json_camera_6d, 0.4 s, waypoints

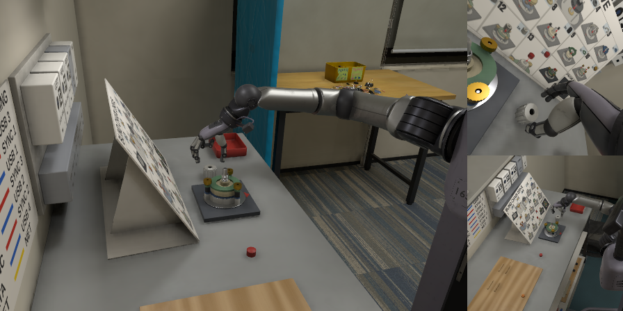R -66 8 1088, -4 90 44, -100 -2 -6, 55, tips 12 5 104, 20 72 105, 6 73 105, -8 34 55. Base. Camera 546, 4 -90 -43
{"arm": {"position": [-0.066, 0.008, 1.088], "rotation": [0.046, 0.442, -0.896, -0.998, -0.019, -0.060], "gripper": 0.055, "thumb": [0.012, 0.005, 0.104], "index": [0.020, 0.072, 0.105], "middle": [0.006, 0.073, 0.105], "ring": [-0.008, 0.034, 0.055]}, "base": [0.000, 0.000, 0.000]}

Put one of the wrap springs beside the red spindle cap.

{"arm": {"position": [-0.066, 0.005, 1.086], "rotation": [0.046, 0.443, -0.895, -0.998, -0.017, -0.060], "gripper": 0.055, "thumb": [0.012, 0.005, 0.104], "index": [0.020, 0.073, 0.105], "middle": [0.005, 0.073, 0.105], "ring": [-0.008, 0.034, 0.055]}, "base": [0.000, 0.000, 0.000]}
